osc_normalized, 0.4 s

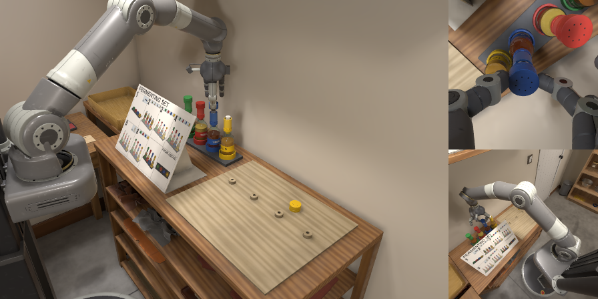R 671 331 233, 1 3 -100, 44 90 3, 29, tips 0 -27 175, 30 94 176, 0 25 177, -30 97 176. Base. Camera 140 -897 796, 37 78 -50, 91 -42 1

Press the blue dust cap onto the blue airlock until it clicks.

[0.001, 0.003, -0.061, 0.000, 0.000, 0.000, 0.81, 0.000, 0.000, 0.000, 0.000, 0.000, 0.000, 0.000, 0.000, 0.000, 0.000, 0.000, 0.000, 0.000, 0.000, 0.000]
